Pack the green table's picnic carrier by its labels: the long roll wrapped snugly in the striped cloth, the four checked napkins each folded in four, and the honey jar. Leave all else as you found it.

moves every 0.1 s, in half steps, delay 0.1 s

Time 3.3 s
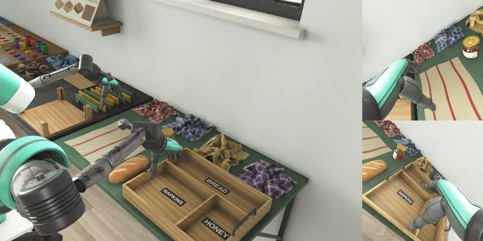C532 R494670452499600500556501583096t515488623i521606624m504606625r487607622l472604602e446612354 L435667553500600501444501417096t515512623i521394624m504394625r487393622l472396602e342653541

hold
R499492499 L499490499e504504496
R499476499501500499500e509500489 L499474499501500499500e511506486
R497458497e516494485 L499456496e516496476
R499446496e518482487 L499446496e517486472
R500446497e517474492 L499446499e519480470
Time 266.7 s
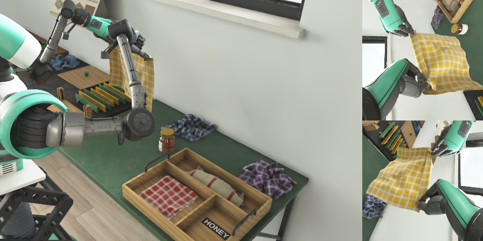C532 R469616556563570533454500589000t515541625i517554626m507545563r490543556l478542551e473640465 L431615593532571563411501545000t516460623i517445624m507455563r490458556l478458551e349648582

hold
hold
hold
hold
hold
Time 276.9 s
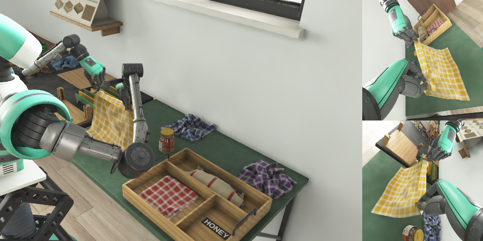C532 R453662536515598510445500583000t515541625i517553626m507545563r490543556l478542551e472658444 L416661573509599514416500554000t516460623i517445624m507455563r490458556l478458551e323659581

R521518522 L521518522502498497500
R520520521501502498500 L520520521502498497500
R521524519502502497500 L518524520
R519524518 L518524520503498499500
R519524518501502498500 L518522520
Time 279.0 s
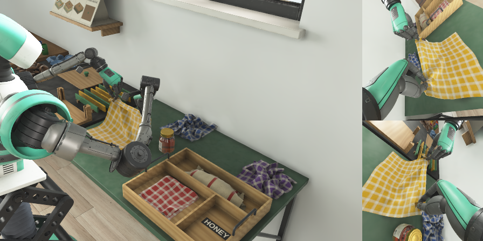C532 R467681551515599509448500585000t515541625i517553626m507545563r490543556l478542551e469662450 L431680589509598515416500554000t516460623i517445624m507455563r490458556l478458551e332663579

R487538491498500506500 L492538494495506504500
R481534485497500505500 L487534491495506504500
R479530481495500507500 L482530488495506504500
R474526478495498507500 L478526483495508504500
R474522475497498505500 L476522479495508504500
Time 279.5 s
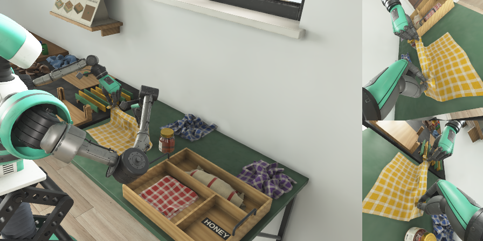C532 R463691548509599506448500585000t515541625i517553626m507545563r490543556l478542551e467666447 L428690587506599509419500558000t516460623i517445624m507455563r490458556l478458551e331666577

R472522474498498503500 L474522478495508504500
R474522475498498503500 L474522478496506502500
R475524476497498505500 L475524476496506502500
R474526478 L476526479496506502500
R474528478498498503500 L476526479496506502500
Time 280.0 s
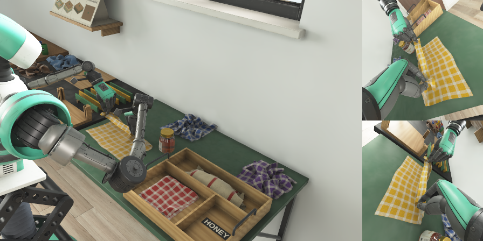C532 R456696542506600504446500584000t515541625i517553626m507545563r490543556l478542551e466670441 L422695581504600506422500563000t516460623i517445624m507455563r490458556l478458551e325668575

R474528478498498503500 L476528479498506503500
R476530479498498503500 L476528479498506503500
R477530480498500503500 L477530480496506502500
R477532480498500503500 L479532481495506504500
R479532481497500505500 L481530485497506505500
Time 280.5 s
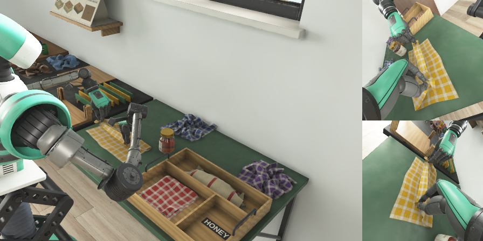C532 R449705535503600502445500584000t515541625i517553626m507545563r490543556l478542551e464673435 L415704575502600502426500567000t516460623i517445624m507455563r490458556l478458551e319671573

R484526484 L486526488498504503500
R488518489 L490520490499504502500
R493510495499500502500 L493510495
R498504499
hold
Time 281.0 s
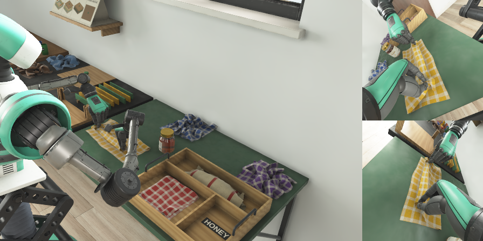C532 R446710532500600500445500584000t515541625i517553626m507545563r490543556l478542551e462674431 L412709573500600501429500570000t516460623i517445624m507455563r490458556l478458551e317672572

hold
hold
R499500497495500497500 L499500497501500503500
R498500496491498492500 L497502493504500505500
R493502495486498488500 L497504491507500507500
